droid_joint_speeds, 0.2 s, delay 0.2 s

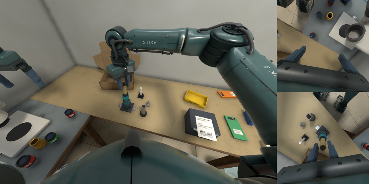R joints 102 5 -94 80 -77 89 -145, 449 49 179, -1 0 -100, -64 77 1, 30. L joints -21 116 24 98 114 -88 18, 408 431 243, 0 0 -100, 0 100 0, 110. Torso joints 312. Base. Head -3 46. Camera 110 -4 481, 70 -3 -72, -5 -100 0

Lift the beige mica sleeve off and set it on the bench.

[-0.02, 0.01, -0.01, 0.01, -0.01, -0.01, -0.04, 0.72, 0.00, 0.00, 0.00, 0.00, 0.00, 0.00, 0.00, 0.00, 0.000, 0.000, 0.000, 0.00, 0.00, 0.00]
